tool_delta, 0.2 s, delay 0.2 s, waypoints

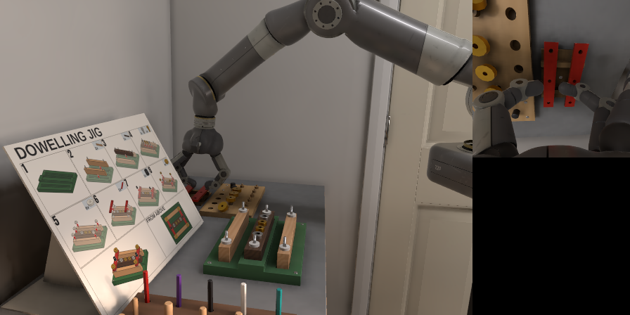R -98 345 1098, -7 100 1, -98 -7 21, 24, tips 0 -25 158, 30 124 157, 0 22 160, -30 124 157. Base. Camera 1243, 0 23 97, 100 -2 0

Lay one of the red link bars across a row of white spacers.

R500499516500499500499t500500500i500500500m500500501r500499500 B500500500
